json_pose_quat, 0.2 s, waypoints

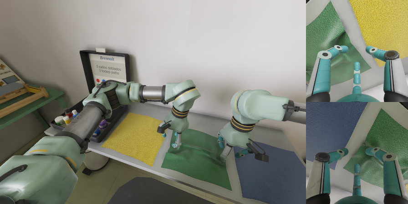R 448 -160 41, 0 -9 -100, -1 100 -9, 50, tips 0 -33 147, 29 17 147, -29 16 147. L 446 64 38, 0 9 -100, -1 100 9, 50, tips 0 33 146, 29 -17 147, -29 -17 147. Base. Head 20 36. Camera 108 29 476, 76 28 -59, 34 -94 0
{"right": {"position": [0.448, -0.160, 0.041], "rotation": [0.001, 0.004, -0.999, 0.045], "gripper": 0.050, "thumb": [0.000, -0.033, 0.147], "index": [0.029, 0.017, 0.147], "middle": [-0.029, 0.016, 0.147]}, "left": {"position": [0.446, 0.064, 0.038], "rotation": [0.000, -0.003, 0.999, 0.047], "gripper": 0.050, "thumb": [0.000, 0.033, 0.146], "index": [0.029, -0.017, 0.147], "middle": [-0.029, -0.017, 0.147]}, "base": [0.000, 0.000, 0.000], "head": [0.349, 0.629]}

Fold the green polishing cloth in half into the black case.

{"right": {"position": [0.446, -0.160, 0.042], "gripper": 0.040, "thumb": [0.000, -0.025, 0.147], "index": [0.022, 0.013, 0.147], "middle": [-0.022, 0.012, 0.147]}, "left": {"position": [0.445, 0.064, 0.038], "gripper": 0.039, "thumb": [0.000, 0.025, 0.146], "index": [0.021, -0.012, 0.147], "middle": [-0.021, -0.013, 0.147]}}
